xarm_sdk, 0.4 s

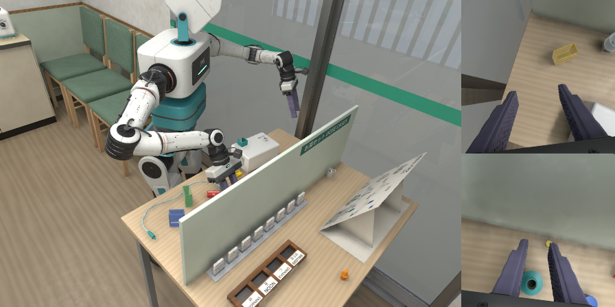R 416 -383 130, 44 -20 -88, -43 -90 0, 30. L 547 199 215, 36 -3 -93, -8 -100 0, 60. Base. Camera 568 -1156 972, -18 77 -62, 96 27 5
right.set_servo_cartesian([416.0, -383.3, 130.5, -179.7, -28.8, -25.6])
right.set_gripper_position(199)
left.set_servo_cartesian([547.3, 198.9, 215.1, 179.9, -20.9, -4.7])
left.set_gripper_position(398)
base.move(0.0, 0.0, 0.0)

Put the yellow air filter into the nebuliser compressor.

right.set_servo_cartesian([402.8, -405.8, 85.7, -179.9, -28.0, -25.4])
right.set_gripper_position(179)
left.set_servo_cartesian([547.4, 199.0, 215.0, 179.9, -20.9, -4.7])
base.move(-0.1, 0.0, 0.0)
